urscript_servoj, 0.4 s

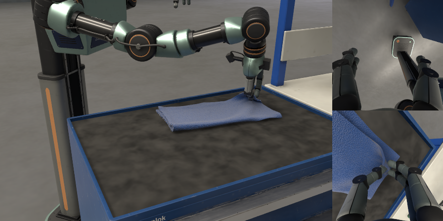R joints 69 -3 38 -160 105 108, 694 -128 1000, 0 34 -94, 17 93 34, 1, tips 0 -10 147, 12 8 147, -12 7 148. L joints 19 144 128 -34 78 -69, 314 327 1220, 0 0 -100, 0 -100 0, 126, tips 0 75 145, 12 -74 147, -12 -74 147. Torso joints 692. Camera 785 -1105 1350, -33 86 -39, 94 35 -1
servoj([1.2130, -0.0496, 0.6576, -2.7968, 1.8340, 1.8872]) # right
rq_move(253) # right
set_thumb([0.000, -0.010, 0.147]) # right
set_index([0.012, 0.008, 0.147]) # right
set_middle([-0.012, 0.007, 0.148]) # right
servoj([0.3365, 2.5186, 2.2288, -0.5985, 1.3610, -1.1976]) # left
rq_move(0) # left
set_thumb([0.000, 0.075, 0.145]) # left
set_index([0.012, -0.074, 0.147]) # left
set_middle([-0.012, -0.074, 0.147]) # left
set_torso([0.692])

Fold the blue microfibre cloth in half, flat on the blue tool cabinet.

servoj([1.1479, -0.0685, 0.7787, -2.7971, 1.8845, 1.9210]) # right
rq_move(255) # right
set_thumb([0.000, -0.003, 0.144]) # right
set_index([0.012, 0.003, 0.145]) # right
set_middle([-0.012, 0.001, 0.145]) # right
